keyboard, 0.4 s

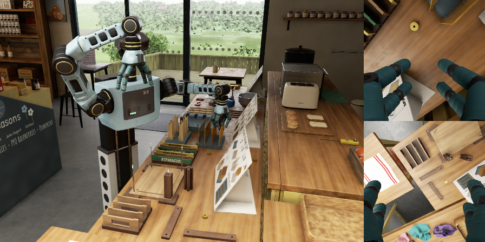R -182 293 1200, 0 100 0, 71 0 70, 112, tips 19 -66 131, 19 66 131, -19 66 131, -19 -66 131. L 236 685 1766, 0 100 0, 87 0 50, 36, tips 19 26 131, 19 -26 131, -19 -26 131, -19 26 131. Base. Camera 1676, 0 35 94, 100 0 0

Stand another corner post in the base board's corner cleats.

R> a1 s2 L> a1 r1 s1 x1 B 0 28 6.7
